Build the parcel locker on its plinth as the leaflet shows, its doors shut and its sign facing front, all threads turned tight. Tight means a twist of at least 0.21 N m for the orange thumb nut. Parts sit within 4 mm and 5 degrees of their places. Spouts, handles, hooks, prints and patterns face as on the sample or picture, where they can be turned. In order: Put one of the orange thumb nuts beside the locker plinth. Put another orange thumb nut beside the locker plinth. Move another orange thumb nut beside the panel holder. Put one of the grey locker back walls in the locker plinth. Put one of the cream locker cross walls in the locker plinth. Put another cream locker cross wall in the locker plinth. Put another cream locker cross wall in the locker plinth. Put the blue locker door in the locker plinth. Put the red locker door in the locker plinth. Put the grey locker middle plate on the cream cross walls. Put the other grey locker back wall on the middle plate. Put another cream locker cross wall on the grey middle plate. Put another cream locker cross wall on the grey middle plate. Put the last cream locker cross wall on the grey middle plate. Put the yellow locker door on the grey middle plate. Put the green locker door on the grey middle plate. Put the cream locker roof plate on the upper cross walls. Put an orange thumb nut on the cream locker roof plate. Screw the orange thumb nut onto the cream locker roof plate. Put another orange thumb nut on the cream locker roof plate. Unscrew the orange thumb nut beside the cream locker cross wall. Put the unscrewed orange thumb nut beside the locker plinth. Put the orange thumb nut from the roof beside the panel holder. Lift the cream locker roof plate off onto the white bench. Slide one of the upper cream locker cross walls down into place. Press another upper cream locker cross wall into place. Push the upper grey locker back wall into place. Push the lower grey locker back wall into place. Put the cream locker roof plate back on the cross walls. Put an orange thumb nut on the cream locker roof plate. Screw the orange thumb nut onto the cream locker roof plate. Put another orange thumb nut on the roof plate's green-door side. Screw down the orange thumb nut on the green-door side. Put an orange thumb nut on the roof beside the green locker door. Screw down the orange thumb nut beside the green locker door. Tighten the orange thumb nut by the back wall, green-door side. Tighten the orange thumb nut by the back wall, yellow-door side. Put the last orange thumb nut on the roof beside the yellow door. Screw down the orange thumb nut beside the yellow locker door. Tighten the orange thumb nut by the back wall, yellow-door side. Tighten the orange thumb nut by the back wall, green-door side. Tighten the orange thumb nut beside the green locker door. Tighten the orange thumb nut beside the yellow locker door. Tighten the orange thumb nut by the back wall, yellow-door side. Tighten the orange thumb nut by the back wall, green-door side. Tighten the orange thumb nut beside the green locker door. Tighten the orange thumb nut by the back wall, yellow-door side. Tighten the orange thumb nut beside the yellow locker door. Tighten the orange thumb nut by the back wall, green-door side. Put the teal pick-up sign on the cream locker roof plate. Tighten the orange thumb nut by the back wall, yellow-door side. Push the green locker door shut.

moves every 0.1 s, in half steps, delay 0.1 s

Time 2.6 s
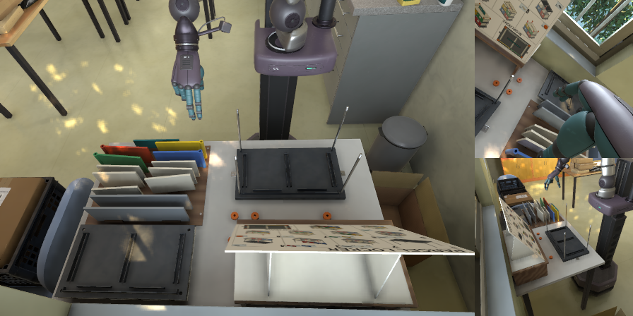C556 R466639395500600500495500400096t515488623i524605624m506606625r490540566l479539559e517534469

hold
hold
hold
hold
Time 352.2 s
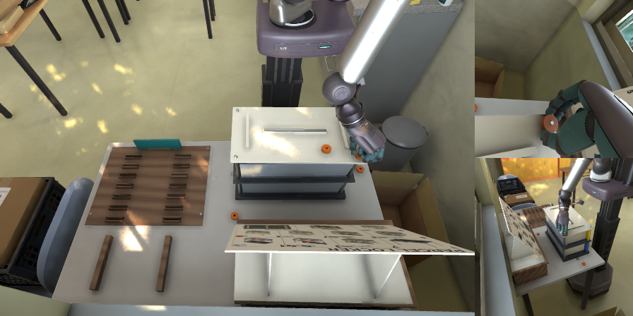C556 R582668363500600500591500458020t516528624i523563625m506561625r490540563l479540557e586540398

R496498502500392500500t501523492i499488496m500490496r500500497l501501498
R498498502500394500500l501501498
R496498502500394500500r500500497l501501498
R496498502502394500500t500522493l500500498
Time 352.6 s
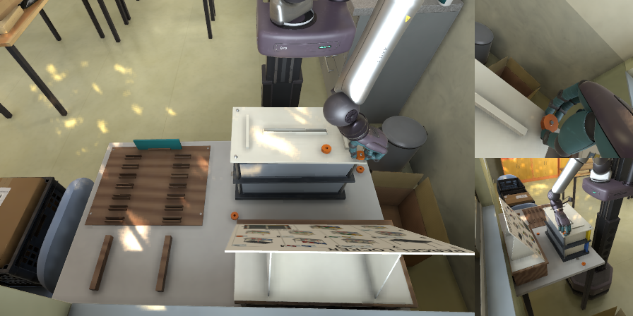C556 R582668363500600499598500519019t516528624i524563625m506561625r490540560l479540555e586545394

R496498502502400500500r500501497l500500498e520540490
R496498502502428500500t500519495i498489497m500491497l500500498
R496498502500462500500t500521493i498488496m500490496r500501498l500501498
Rt501522493r500501498
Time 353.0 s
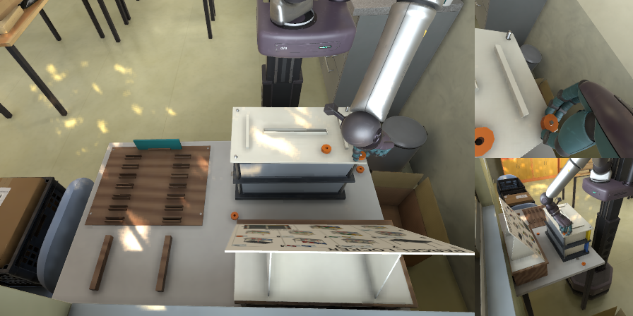C556 R582668363500600500580500560020t516528624i524564626m506562625r490541558l479541553e588549393

Rm499489495l500501499
Rr500501499l500501499
hold
R496500502500494500500
R498500502500484500500t501521493r499501500
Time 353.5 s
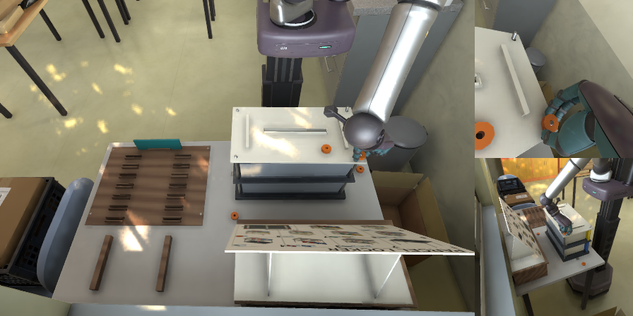C556 R582668363500600500578500563019t515529624i525563625m506562625r490542556l478542551e588550393

R498500502500458500500
R498498502498426500500t501520494m500490496
R498498502498398500500
R498498500500384500500
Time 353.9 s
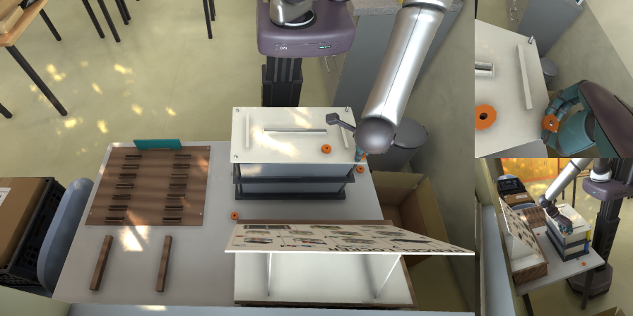C556 R582668363500600500551500586019t515528624i525563625m506562625r490543556l478542551e591553393

R496498500500380502500
R496498500500380502500
R496498500500378500500
R498498500500378500500e561516563
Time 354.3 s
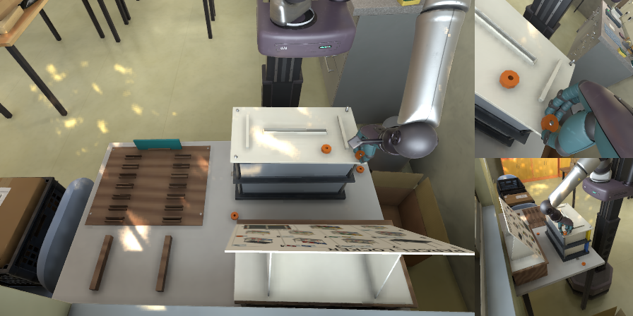C556 R582668363500600500484500599019t515528624i525563625m506562625r490543556l478542551e599556399

R498498500500400500500e561520567
R498498500498438502500t503520494i497489497
R498498500498472500500
hold
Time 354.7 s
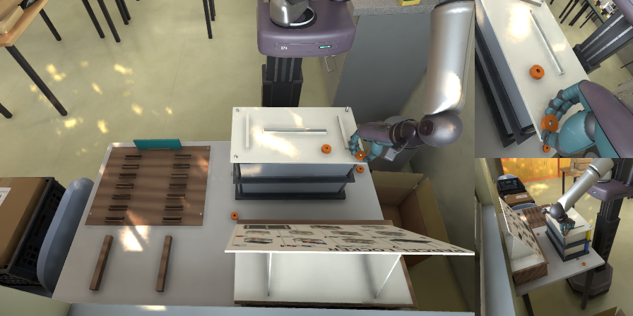C556 R582668364500600500442500582020t516528624i524564626m506562625r490543556l478542551e607558408

hold
hold
R498498502500500500500
hold
hold
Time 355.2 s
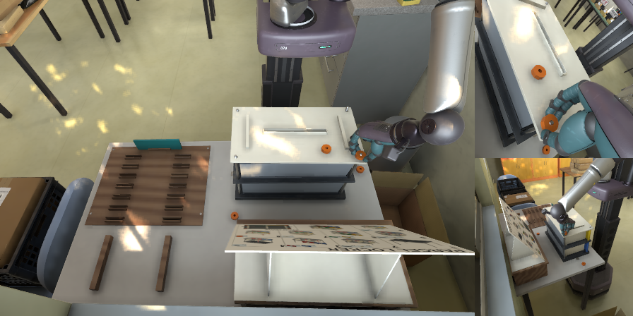C556 R582668364500600501441499581020t516528624i523564626m506562625r490543556l478542551e607558408

hold
R498498502500500500500
hold
Rt501519494i499488496
hold
Rt500518494i499489496
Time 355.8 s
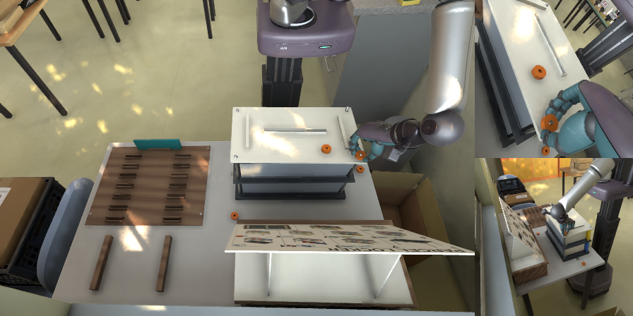C556 R582668364500600501441499580020t516528624i524563626m506562625r490543556l478542551e607558408

R498498502498502500500t500509498i499495499m500495498
R498498500498504500500t501500500i499501500m500501500
R498498498498508500500t500498500i499503500m500503500
R498500498498510500500t500496500i499504500m500504500
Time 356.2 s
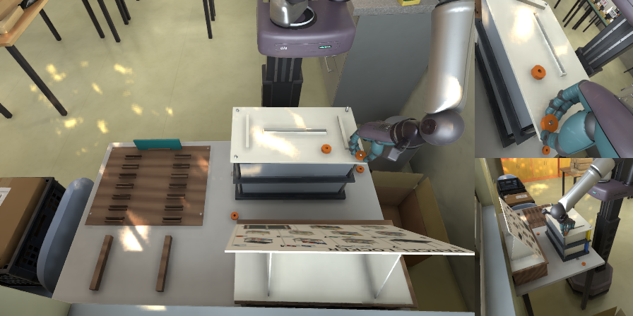C556 R582668363500600501442499582023t516527625i523566626m506564626r490543556l478542551e607558408

R496500500498538500500t500494500i500507500m500508500r500499502l500499502
R496500502498578500500t499496500m500507500r501497504l500499503
R496498504500614498500i501503500r500498506l501498505
R498498502500634498500t499500500m500501500r500499504l501499503
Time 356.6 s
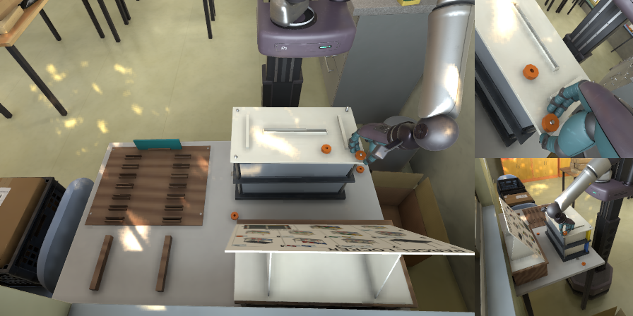C556 R581668363499600499475500597035t516522624i524572626m506572626r490540560l478541554e603559402

R498498502500640498500i500499500m500499500l501498504
R500498504500642498500t500501500r500500502
R500496504500642498500r500500502l500499503
R500496504500642498500r500500502
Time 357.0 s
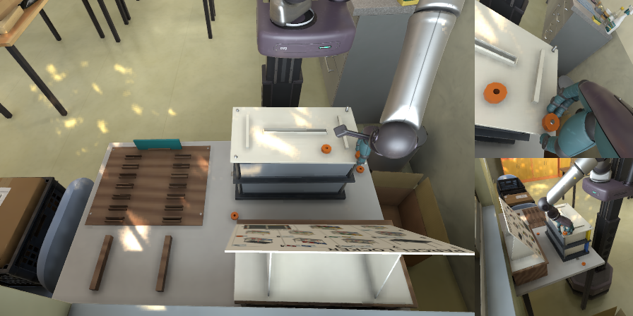C556 R581668363499600500553501585034t515523625i524571626m506571626r490540563l479539558e594555395

R500496502500642498500r500500502
R498498502500642498500r500500502e474456506
R498498502500640498500
R496498502500640500500
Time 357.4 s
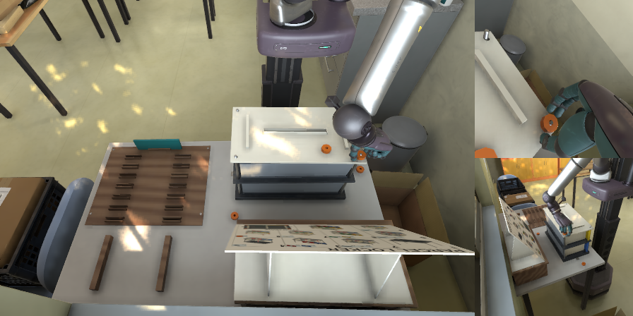C556 R582668363500600500598500518033t515523625i524571626m506571626r490540566l478539559e589547395

R498498502500640500500e503454536
R496498502500640500500
R496498504498640500500e535468565
R496500504498640502500
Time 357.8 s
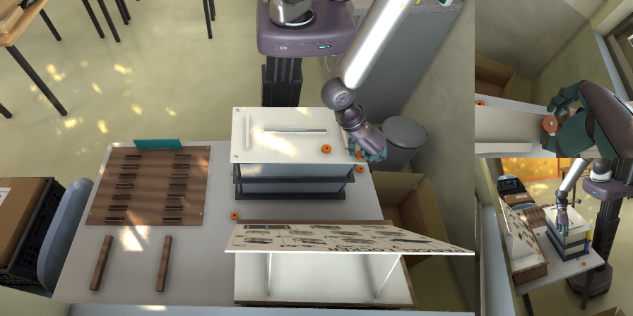C556 R582668363500600501580500440033t515523625i524571626m506571626r490540566l478539559e590540402

R496498504498642502500e570488603
R498498504500642502500
R498498504498640500500
R500500506498640500500
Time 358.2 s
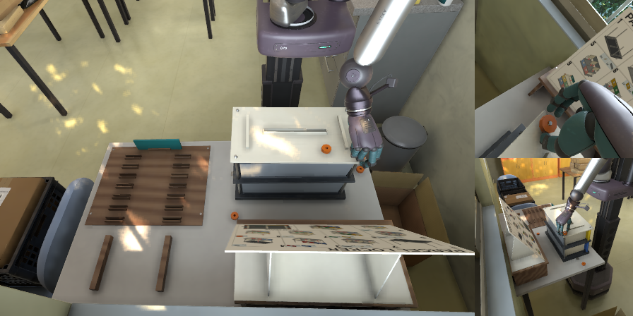C556 R581668363500600500520501402033t515523625i524571626m506571626r490540566l478539559e598538414

R502500506498640500500
R506500506500640500500e598604652
R510498504500640500500
R508496502500640500500
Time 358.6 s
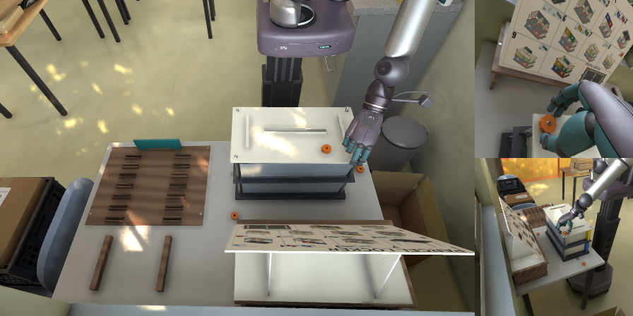C556 R580668363501600501442501418034t515523625i524571626m506571625r490540566l478539559e614547437

R506498500500640502500
R504498500500640502500
R502498500500640502500
R500498498502640502500
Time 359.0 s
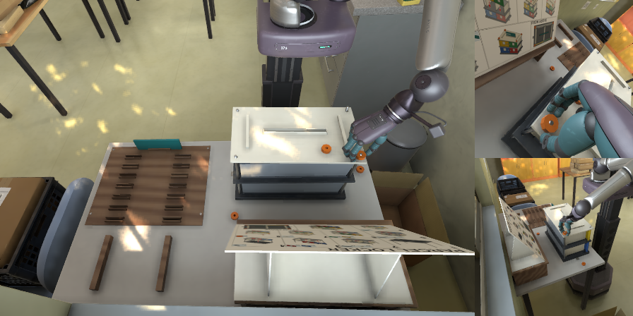C556 R581668364501600499400501498033t515523625i524571626m506571626r490540566l478539559e622567440

R500498498502640502500
R500498498502640500500
R498498500502640500500e460520383
R498498500502640498500
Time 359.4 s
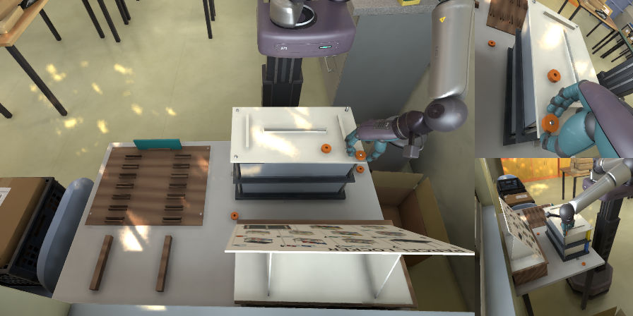C556 R581668363500600499430501572033t515523625i524571626m506571626r490540566l478539559e617571420

R498498500502610500500
R498498500502566500500
hold
R500498502500508498500
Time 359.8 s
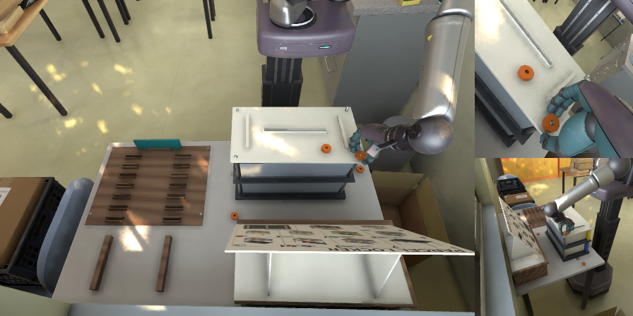C556 R581668363499600500472500596033t515523625i524571626m506571626r490540566l478539559e612572410

hold
hold
R496498500500498500500t500505500i500493500m500494500
R498498502500494500500
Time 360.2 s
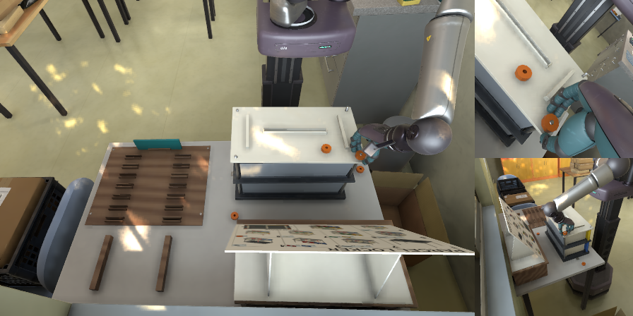C556 R582668363500600500473500596031t515524625i524570626m506570626r490540566l478539559e612571410

R498498502500490500500t500505500i500493500m500494500
R498498502500478500500t500505500i500493500m500494500
R498500502500444500500t500503499i500496499m500498499e523508540
R498500502498404500500t501511497i499493498m500495498r500500498l501500499
